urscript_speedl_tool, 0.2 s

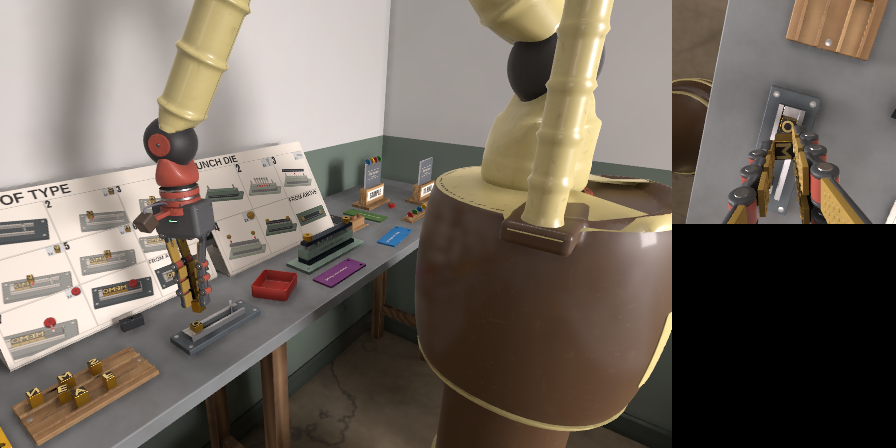R -250 390 636, 6 100 -5, -94 7 34, 16. Base. Camera 1332, 1 36 93, 100 -2 0

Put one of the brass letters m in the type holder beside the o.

speedl(in_tool([-0.052, -0.013, 0.066, 0.03, 0.01, 1.13]), a=5)
rq_move(242)
set_base([0.000, 0.000, 0.00])
